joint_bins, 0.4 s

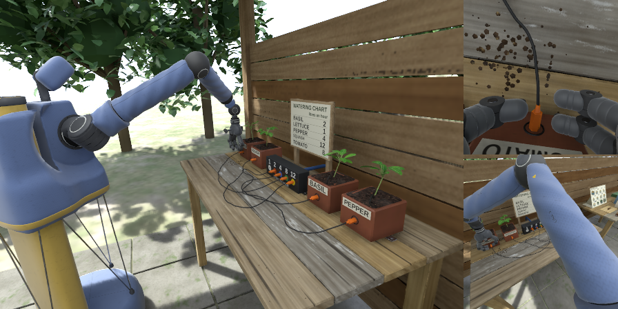R joints -47 136 22 86 -57 31 71, 813 -593 62, 1 0 -100, 60 80 0, 27, tips 0 -26 159, 15 23 160, -15 23 160. Torso joints 547. Base. Camera -627 -1304 524, 85 44 -29, 44 -89 -7

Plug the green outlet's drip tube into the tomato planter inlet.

151 127 129 148 115 130 135 44 128 128 128 128 128 128 128 128 128 128 128 128 128
